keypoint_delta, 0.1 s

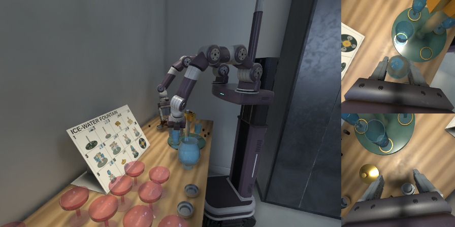R -25 390 1121, 19 94 -28, -86 2 -51, 80. L 33 379 808, -3 91 41, 100 2 2, 52. Base. Camera 507, 0 30 95, 100 -1 0

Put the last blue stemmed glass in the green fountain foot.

R470518532492504497483503512 L542499517517499478542501513 B500500500
